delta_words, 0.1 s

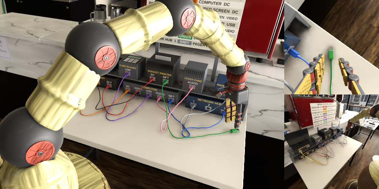R 417 614 845, 18 98 5, 28 0 -96, 36. Base. Camera 682, 2 51 86, 100 -3 0

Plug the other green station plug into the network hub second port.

R right 3 down 20 away 2 close 15
